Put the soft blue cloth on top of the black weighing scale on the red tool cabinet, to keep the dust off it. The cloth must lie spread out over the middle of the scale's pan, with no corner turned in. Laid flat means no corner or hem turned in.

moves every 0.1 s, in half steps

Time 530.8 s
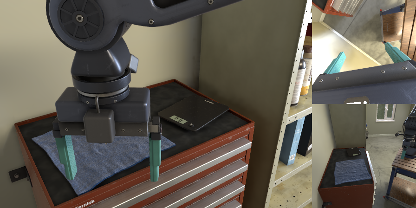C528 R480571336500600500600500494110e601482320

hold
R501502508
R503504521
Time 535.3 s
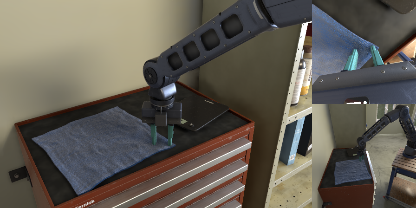C528 R500630440500600500599500490036e579506367

hold
hold
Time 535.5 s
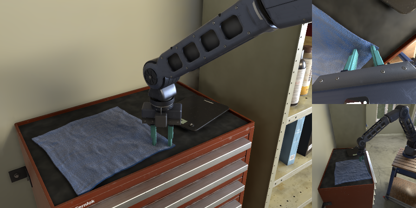C528 R500630440500600500599500490036e578506367

hold
R500510500500500500489
R500508500
R500506500500498500490
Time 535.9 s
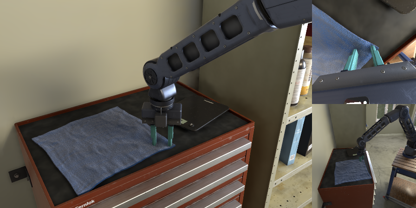C528 R500630440500600500599500490027e578506367

hold
R501506498500500500490
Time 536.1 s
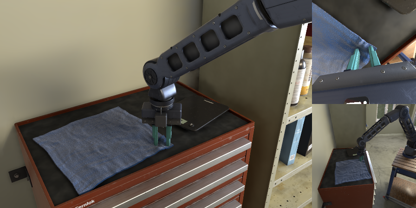C528 R500630440500600500600500490026e578506367

R501506498500500500490
R501506498500500500490
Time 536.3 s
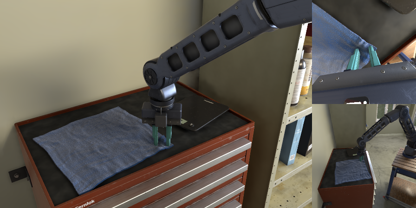C528 R500630440499600500600501490024e578506367

hold
R500506500498502499492
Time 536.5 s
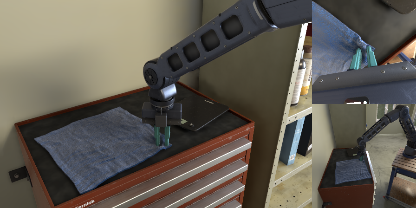C528 R500630440499600500600501490008e579506367

R500506500498500499500
R500506500500500500497
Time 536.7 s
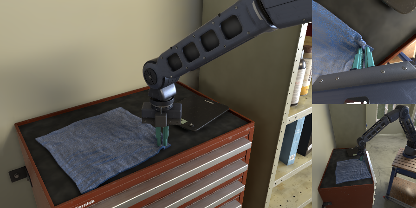C528 R500630440500600500599500490005e578506367

hold
R500506500500500500500
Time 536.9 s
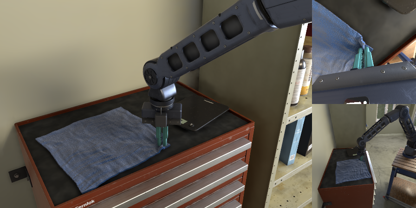C528 R500630440500600500600500490005e578506367

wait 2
R501506498500500500507
R500504500
R498494499500502500500
R497478500e499496489
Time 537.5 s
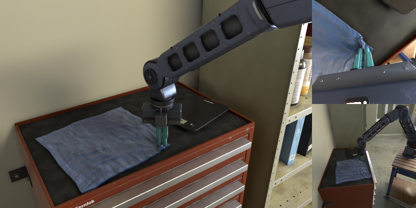C528 R500630440500600500599500490005e578506367

R490450499
R482422503
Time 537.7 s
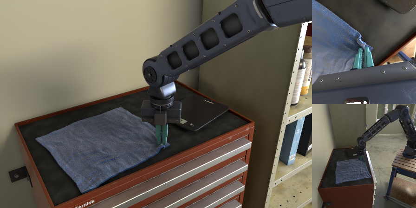C528 R499628440500600500599500489005e578506366

R468398504
R456388505
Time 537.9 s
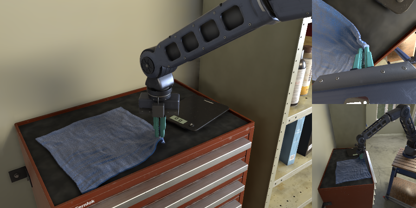C528 R497621440500600500599500489005e579504364

R446390504
R442402506
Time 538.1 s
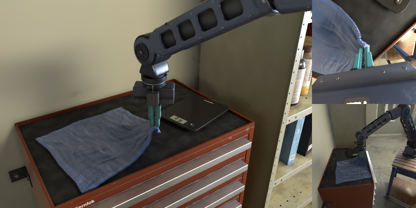C528 R493612440500600500599500489005e579504363

R449424507
R459446504
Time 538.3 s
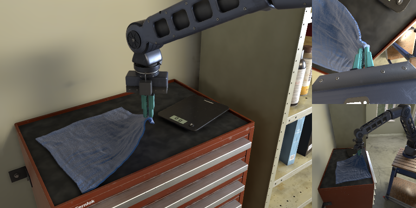C528 R489605441500600500599500489005e578505363

R475470502
R487484500
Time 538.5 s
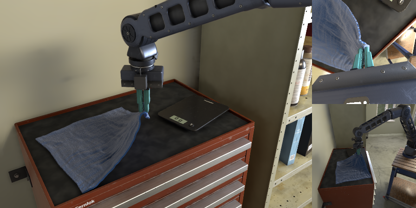C528 R487602441500600500599500489005e577505363

hold
hold
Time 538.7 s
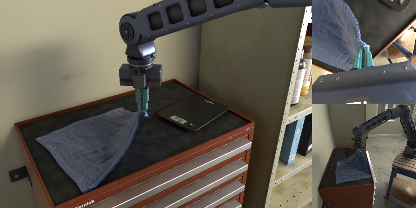C528 R486601441500600500599500489005e577505363

hold
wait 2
R512500508500496497500
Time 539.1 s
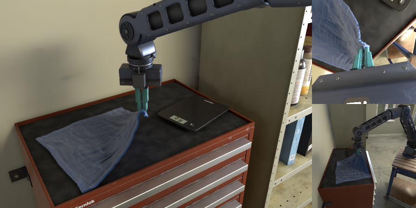C528 R486601441500600500599500489005e577505363

R527500515501492496500
R549500529501486490500
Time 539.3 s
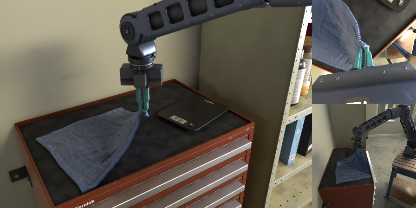C528 R487601442501600500600499491005e578505364

R567498539503480487500
R583500550503476481500
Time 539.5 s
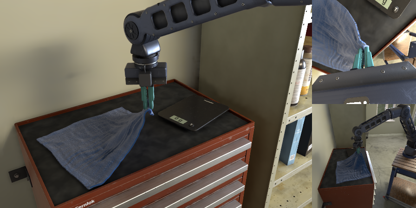C528 R492601444504600501600496495005e579505364

R592500558504472480500
R594500565503470479500
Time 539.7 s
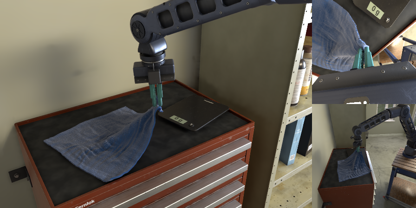C528 R498601449508600502600492502005e581504366

R593500570501470477500
R591500575500470479500
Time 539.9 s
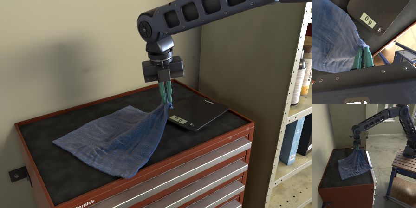C528 R506601454514599504598486511005e582504368

R588500578498470477500
R587500583498470477500
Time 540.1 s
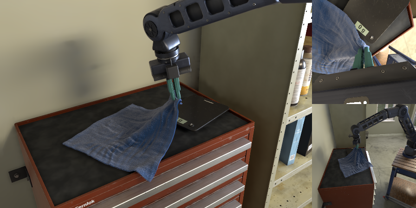C528 R511601459518598505597482517005e583505370

R583500585498472477500
R584498583498474477500
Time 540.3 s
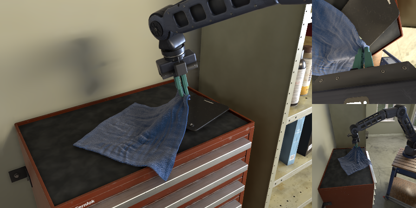C528 R519601467525597506593475526005e584506373

R587500580498478477500
R596500569501484477500
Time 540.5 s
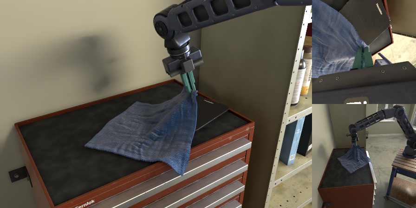C528 R526601473530595507589469532005e584508376

R602502556503492479500
R605512538507500480500
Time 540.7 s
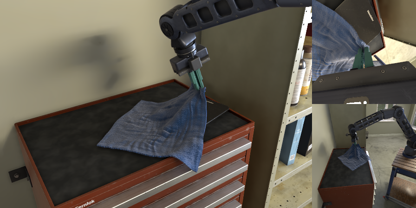C528 R531601477534594508587465535005e585508378

R607528523508506481500
R604546511510510479500
